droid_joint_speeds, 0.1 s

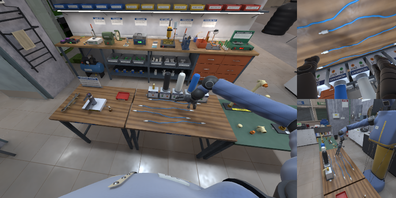R joints 55 56 -65 116 -75 -39 72, 741 -315 152, 43 2 -90, 38 90 20, 152, tips 0 -92 177, 15 90 178, -15 90 178. Torso joints 843. Base. Camera 136 -4 858, 68 3 -74, 4 -100 0

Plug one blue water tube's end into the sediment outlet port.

[-0.05, 0.04, 0.01, -0.03, -0.01, -0.03, 0.25, 0.00, 0.000, 0.000, 0.000, 0.000, 0.000, 0.000, 0.000, 0.000, 0.000, 0.000, 0.000, 0.000, 0.00]
